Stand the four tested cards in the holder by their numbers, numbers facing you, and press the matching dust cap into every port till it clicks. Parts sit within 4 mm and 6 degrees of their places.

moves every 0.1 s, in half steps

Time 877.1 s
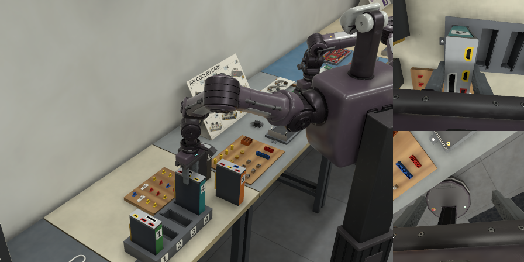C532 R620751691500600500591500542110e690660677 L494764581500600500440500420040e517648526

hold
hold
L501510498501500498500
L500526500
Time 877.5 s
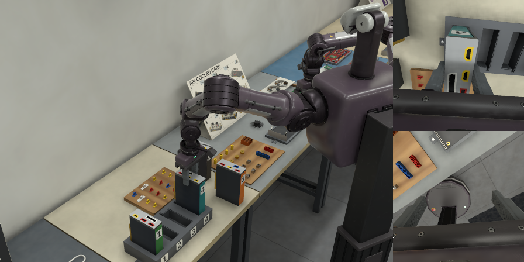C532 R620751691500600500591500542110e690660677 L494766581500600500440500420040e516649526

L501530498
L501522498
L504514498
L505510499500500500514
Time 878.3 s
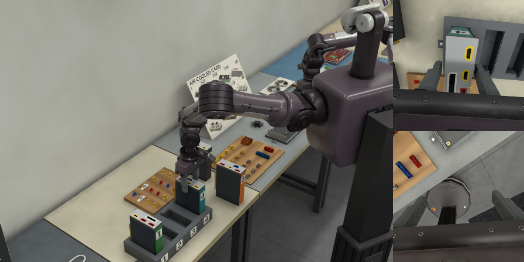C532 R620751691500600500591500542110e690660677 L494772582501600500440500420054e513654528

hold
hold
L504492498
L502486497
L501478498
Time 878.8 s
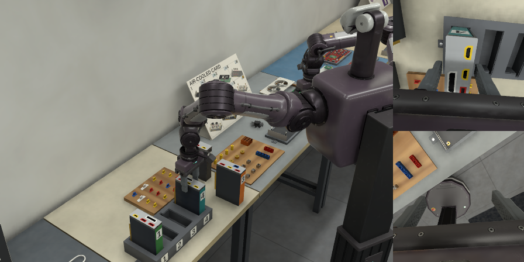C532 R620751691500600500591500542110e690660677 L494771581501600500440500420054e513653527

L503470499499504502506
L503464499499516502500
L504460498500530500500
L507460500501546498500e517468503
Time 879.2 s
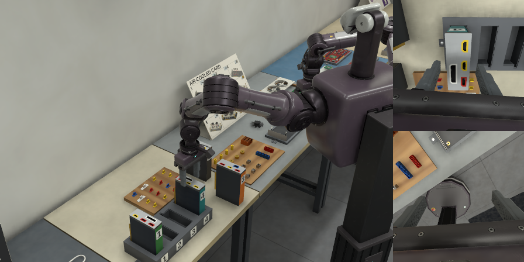C532 R620751691500600500591500542110e690660677 L494764581500600500431500428060e516648526

L511462504502558501500e515468507
L522472511500562500500e508478510
L530484516500564500500
L535494519500564500500
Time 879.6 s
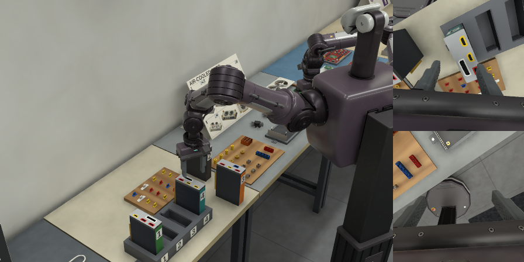C532 R620751691500600500591500542110e690660677 L498758584500600500406500467060e519642528

L536494522500562500500
L537496520500562500500
L537496520500564500500
L537496520500564500500e492496521
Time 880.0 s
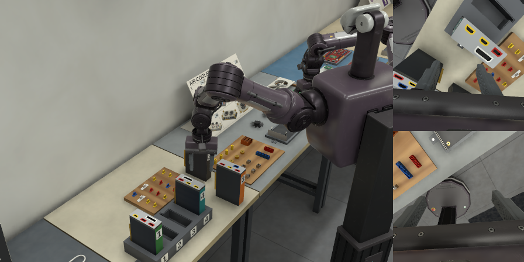C532 R620751691500600500591500542110e690660677 L505757589500600500401500515060e518642531

L537498520500562500500e491496523
L537498520500564500500e489500522
L534498521501564498500e489502522
L534498521501562498500e490500524
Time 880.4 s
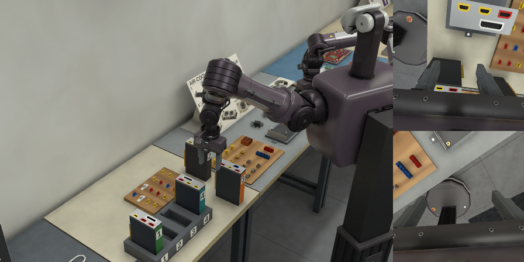C532 R620751691500600500591500542110e690660677 L512757594500600500420501560060e517641535

L537498520502562501500
L537498520502562501500
L537498520500564500500
L537500520500564500500
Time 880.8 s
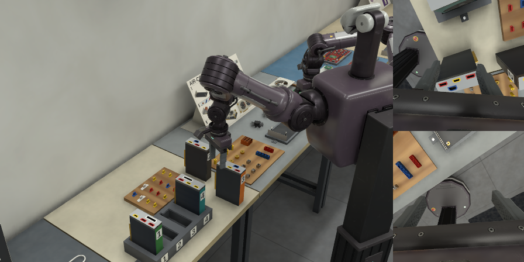C532 R620751691500600500591500542110e690660677 L520757599500600500457500590060e515641540

L535500519500562500500e493494538
L535500519500562500500e496490542
L537502520500564500500e496490545
L536504522501564498500e498492546
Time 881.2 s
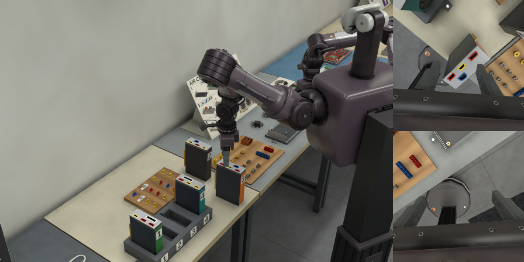C532 R620751691500600500591500542110e690660677 L528758603500600499505501600060e514639549

L533506520501562498500e500492547
L525512513500558500500
L516518505500554500500
L508520502503542499500
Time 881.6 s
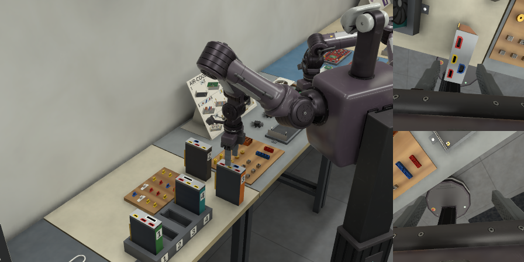C532 R620751692500600500591500542110e690660677 L533761607500600499548501588060e514638558

L501518498502528501500
L499512497500514500500
L501506498
hold
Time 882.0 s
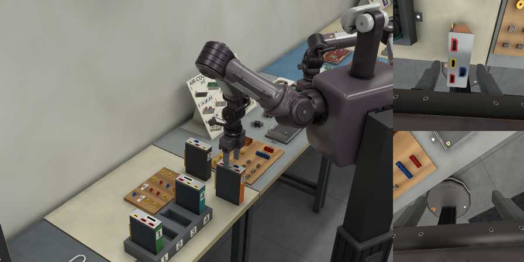C532 R620751691500600500591500542110e690660677 L533764607500600499560500580060e513639560

hold
hold
L502514497
L504530498500500500494
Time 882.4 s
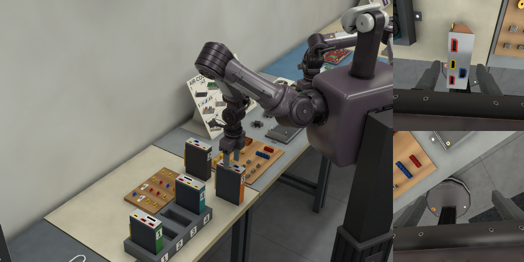C532 R620751691500600500591500542110e690660677 L533767607500600499559500580060e513640561

L503534499
L501532498
L501524498
L503514499
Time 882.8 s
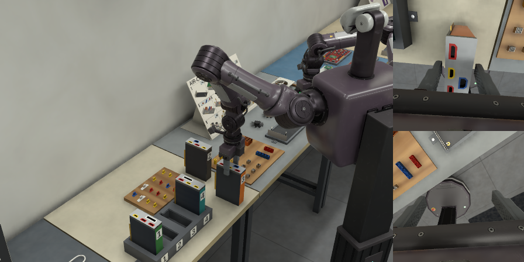C532 R620751692500600500591500542110e690660677 L533773607501600499559500580054e510644566

L504506498502500501476
hold
hold
L501496498
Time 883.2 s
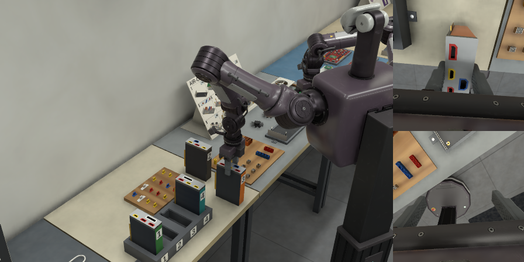C532 R620751691500600500591500542110e690660677 L533774607500600500559500580040e510645567

L501484498
L501464498
L503436499
L504412498e532450451
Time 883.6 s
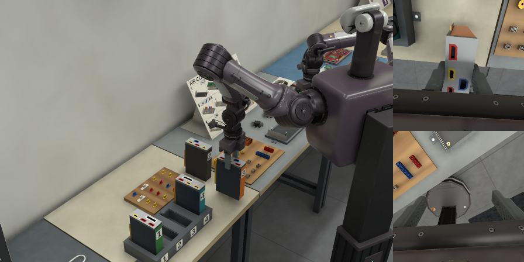C532 R620751692500600500591500542110e690660677 L533764607500600500560500580040e512641561

L503392499e529462429
L503382499e527478416
L501380498e537476424
L494384494
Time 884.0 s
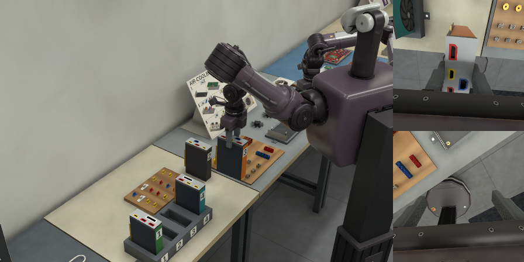C532 R620751691500600500591500542110e690660677 L533739607500600500560500580040e519633543

L469406474
L441436450
L419466433e526520427
L409484426e522522441
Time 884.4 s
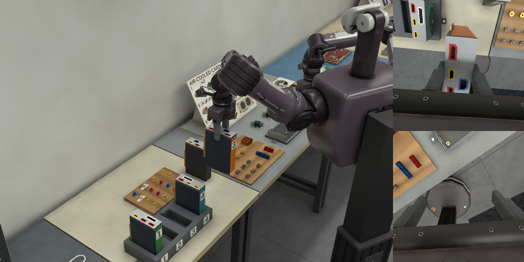C532 R620751691500600500591500542110e690660677 L519728595501600500560499580040e528634525

L408494424e529508456
L408496424e533492473
L408496424
L408498424e507508485
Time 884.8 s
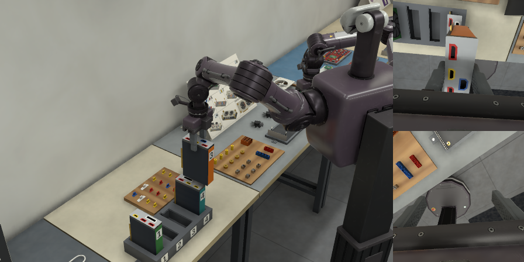C532 R620751691500600500591500542110e690660677 L498728579501600500559499580040e535634517

L408504424e494514491
L412516428499502502500
L438550448
L468586471
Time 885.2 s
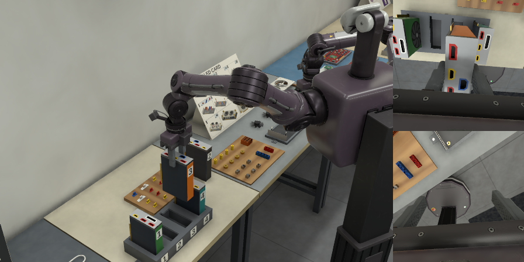C532 R620751691500600500591500542110e689660677 L482737566501600500560499580040e533637515

L491598488
L500590496
L503572499
L503554499
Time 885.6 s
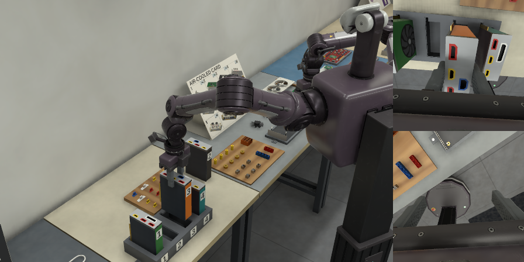C532 R620751691500600500591500542110e690660677 L482756566500600500560500580040e525645517

L504534498
L504516498
hold
L504496500
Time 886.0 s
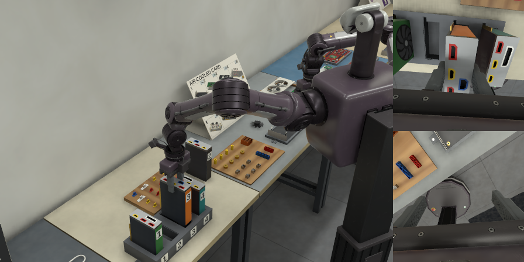C532 R620751691500600500591500542110e690660677 L482760565500600500560500580040e522647518

hold
L503496499
hold
L504502498
L505508499
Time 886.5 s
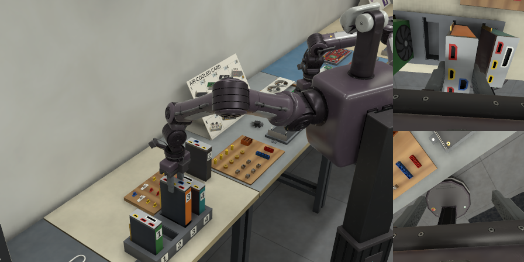C532 R620751691500600500591500542110e690660677 L482760565500600500560500580040e522647518

L505512499
L504514498
L504508498
hold
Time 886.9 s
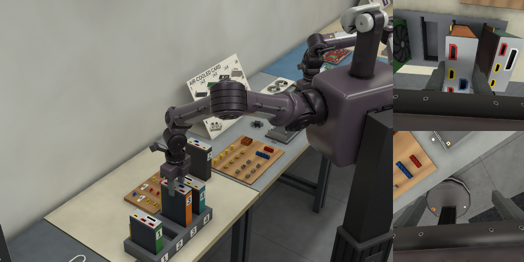C532 R620751691500600500591500542110e690660677 L482764565500600500560500580040e521649519

hold
L504510498
L504524498
L501528498
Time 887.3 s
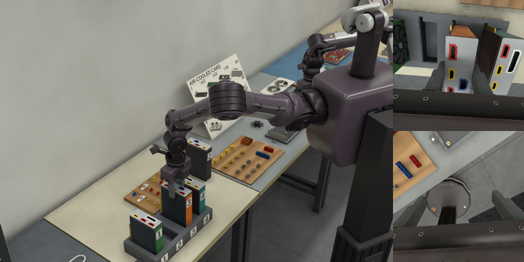C532 R620751691500600500591500542110e690660677 L482767565500600500560500580040e520650519

L501524498
L503516499
L504510498500500500514
hold
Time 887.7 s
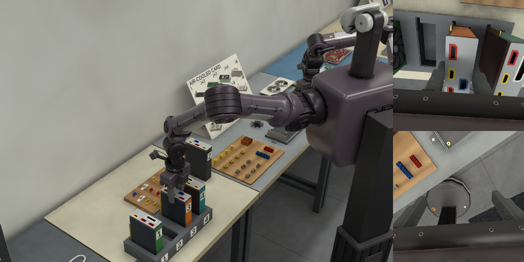C532 R620751691500600500591500542110e690660677 L482772565500600500560500580040e517653521

L505498499
hold
hold
hold
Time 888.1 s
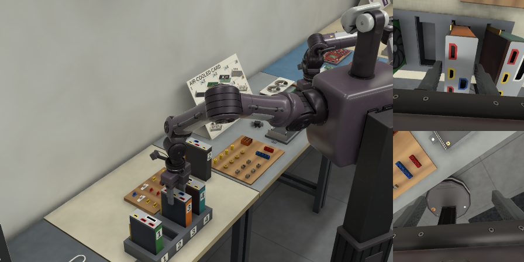C532 R620751691500600500591500542110e690660677 L482772565500600500560500580054e517653521

L503496499
L503482499
L503464499
L504448498
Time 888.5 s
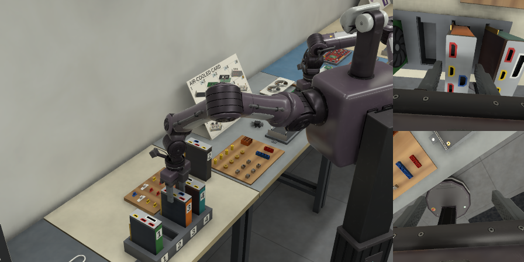C532 R620751691500600500591500542110e690660677 L482768565500600500560500580054e519651520

L504438498
L503446499
L503462499
L503478499
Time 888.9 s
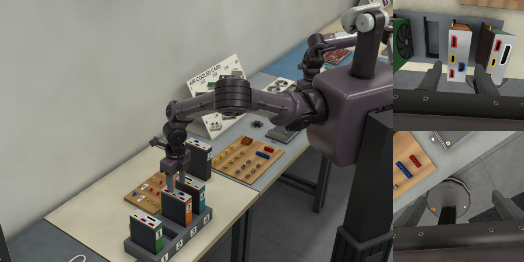C532 R620751691500600500591500542110e690660677 L482758565500600500560500580054e523646518

L501486498
hold
hold
hold
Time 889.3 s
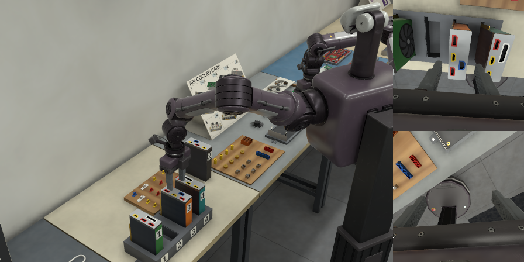C532 R620751691500600500591500542110e690660677 L482756565500600500560500580054e524645518

L503498499 B503500500
B511500500
B522500500
B532499500
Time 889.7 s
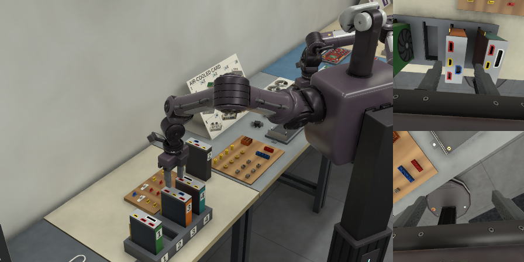C532 R618750696500600500591500542110e687660682 L480756570500600500560500580054e522645522

B539499500
B542500500
B541500501
B536499501
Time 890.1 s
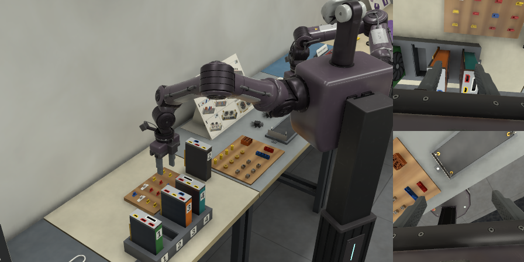C532 R610751715501600499591500542110e680660698 L471756589501600499560500580054e514645539

B527499500
B517500500
hold
hold
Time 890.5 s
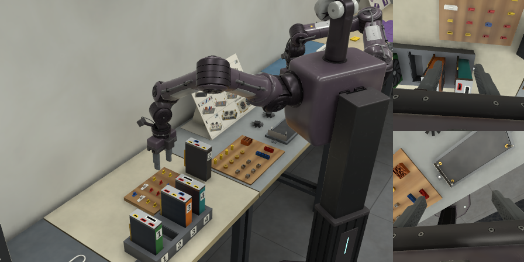C532 R607751720500600500591500542110e677659706 L469756593501600500560500580054e512644546

hold
hold
hold
hold
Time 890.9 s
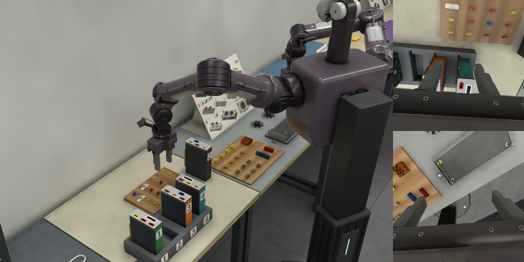C532 R608751719500600500591500542110e677660705 L469756593500600500560500580054e512645546

hold
hold
hold
L504496498
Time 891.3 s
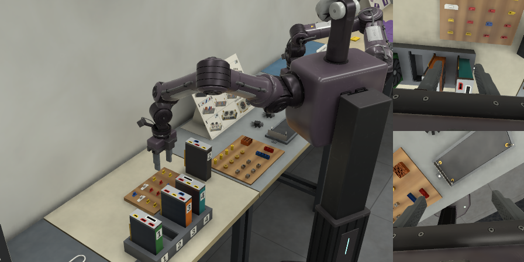C532 R608751719500600500591500542110e677660705 L469756593500600500560500580054e512645546

R503500499 L506494506
L526498539
L549502574
L559504587
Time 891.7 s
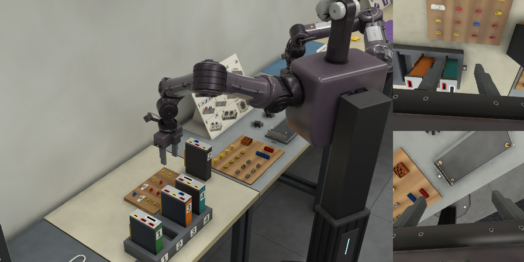C532 R607751719500600500591500542110e677660705 L476756604500600500560500580054e509647547

L561506588
L561508586
L555510580502500501506
L539508556
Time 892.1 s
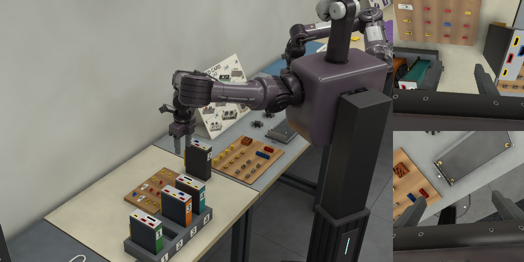C532 R608751720500600500591500542110e677660705 L488758623500600500560500580054e499660553

L524504531
L516502519e484530518
L517502518e485532517
L517502518e485544517
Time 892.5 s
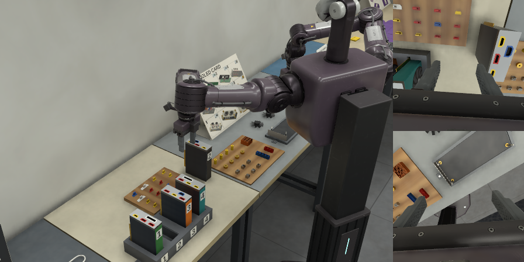C532 R608751719500600500591500542110e677659705 L491759627500600500560500580060e496667557

L515502518e486550515
L515502521500502500500e486550520
L516502519e488550521
L513502513500496500500e492504521
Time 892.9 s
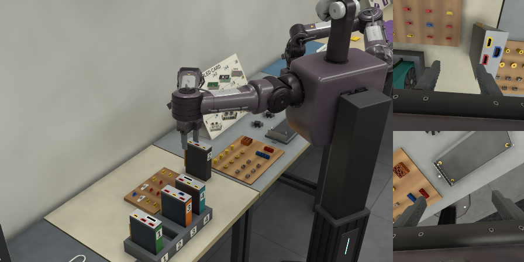C532 R608751720500600500591500542110e677660705 L494760632500600500560500580060e493676560

L515502518e496436542
R504498498 L524502526502502501500e497414555
L528504531e499430560
L525504529e501450557
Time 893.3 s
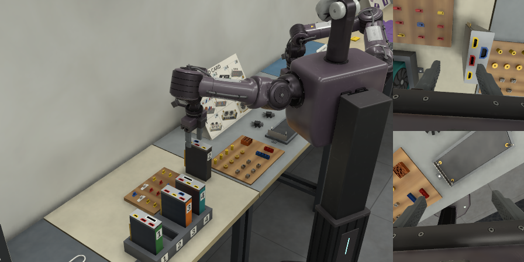C532 R608751719500600500591500542110e677660705 L498761638499600500560500580060e492662570

L522508530
L523510532
L518510525
L513508513
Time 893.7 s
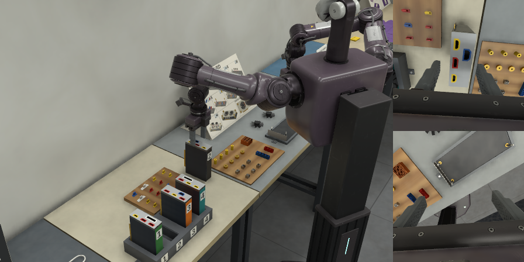C532 R608751720500600500591500542110e677660705 L502764645500600500560500580060e492656581

hold
L504498498500500500500
hold
hold
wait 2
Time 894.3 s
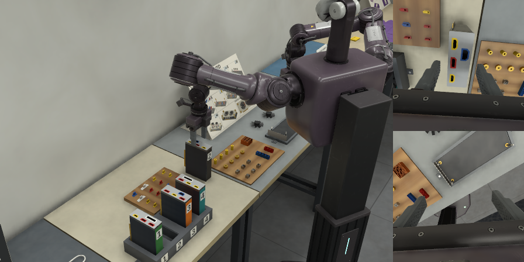C532 R608751719500600500591500542110e677660705 L502764645500600500560500580060e492656582

L501498498
hold
hold
L501514498
L503530499500500500494
